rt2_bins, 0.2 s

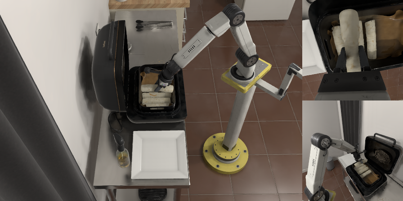R 524 -242 189, 21 -41 -89, -72 -68 14, 27. Camera 1256 508 1368, -43 -47 -78, -71 70 -3

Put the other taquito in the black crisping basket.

0 102 101 127 126 132 130 161
